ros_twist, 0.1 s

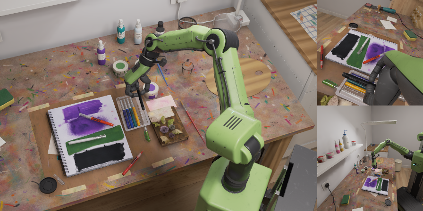R 495 -351 110, -30 16 -94, 75 64 -13, 0, tips 17 35 106, 19 56 108, 7 44 68, -10 42 60. Camera 46 714 1582, 20 -57 -80, -91 -40 6

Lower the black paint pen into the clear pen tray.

twist: {linear: {x: 0.002, y: -0.003, z: -0.098}, angular: {x: 0.00, y: 0.00, z: 0.00}}
gripper: {position: 0.000}
thumb: {thumb_x: 0.000, thumb_y: 0.000, thumb_z: 0.000}
index: {index_x: 0.000, index_y: 0.000, index_z: 0.000}
middle: {middle_x: 0.000, middle_y: 0.000, middle_z: 0.000}
ring: {ring_x: 0.000, ring_y: 0.000, ring_z: 0.000}
